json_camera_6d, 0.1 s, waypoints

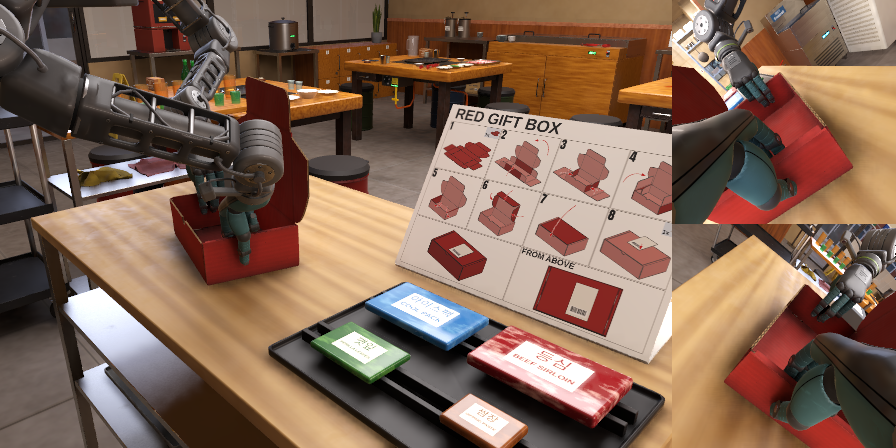R -156 52 959, 9 91 39, -49 -30 82, 5, tips 17 39 124, 23 59 123, 6 59 122, -10 44 55. L -263 -35 1162, 10 96 26, -44 -19 88, 4, tips 15 -36 124, 24 -56 124, 5 -56 124, -11 -44 57. Base. Camera 1262, -1 -93 -37
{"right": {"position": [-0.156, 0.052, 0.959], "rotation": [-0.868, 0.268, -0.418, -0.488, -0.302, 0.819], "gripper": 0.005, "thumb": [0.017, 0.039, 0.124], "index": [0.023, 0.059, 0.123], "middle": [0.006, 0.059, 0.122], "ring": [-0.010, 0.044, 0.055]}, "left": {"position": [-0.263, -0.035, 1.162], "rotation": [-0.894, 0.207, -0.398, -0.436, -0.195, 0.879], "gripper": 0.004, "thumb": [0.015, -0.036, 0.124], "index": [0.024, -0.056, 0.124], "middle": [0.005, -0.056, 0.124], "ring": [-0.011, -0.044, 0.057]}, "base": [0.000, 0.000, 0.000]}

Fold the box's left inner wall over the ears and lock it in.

{"right": {"position": [-0.159, 0.061, 0.962], "rotation": [-0.874, 0.245, -0.419, -0.480, -0.313, 0.819], "gripper": 0.000, "thumb": [0.017, 0.057, 0.117], "index": [0.022, 0.056, 0.123], "middle": [0.006, 0.056, 0.121], "ring": [-0.010, 0.043, 0.057]}, "left": {"position": [-0.265, -0.024, 1.170], "rotation": [-0.889, 0.197, -0.413, -0.445, -0.169, 0.879], "gripper": 0.000, "thumb": [0.019, -0.068, 0.108], "index": [0.021, -0.043, 0.119], "middle": [0.005, -0.045, 0.118], "ring": [-0.010, -0.043, 0.057]}, "base": [0.000, -0.001, 0.000]}
